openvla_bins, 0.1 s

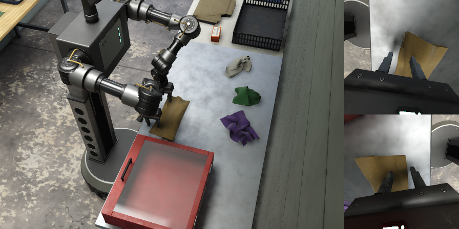R -99 54 1926, 15 66 74, -94 -13 31, 46. L -36 -86 2040, 14 66 73, 94 14 -31, 46. Base. Camera 1545, -3 -64 -77

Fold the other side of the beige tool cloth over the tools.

129 127 126 128 126 129 116 130 128 127 129 126 130 117 128 128 128
